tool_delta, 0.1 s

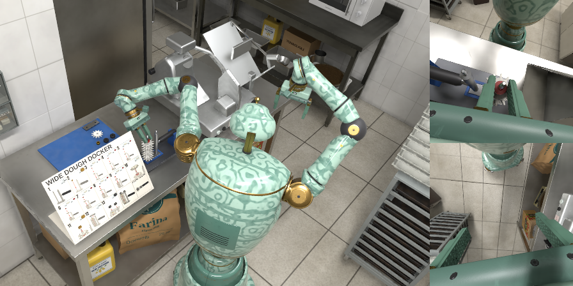R 417 1039 1256, 0 100 0, -91 0 41, 110. L -170 1338 1329, 53 74 -41, -60 -1 -80, 21. Base. Camera 1498, 8 71 70, 99 -11 0

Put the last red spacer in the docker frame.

R500500500 L497500503500500500515 B500500500
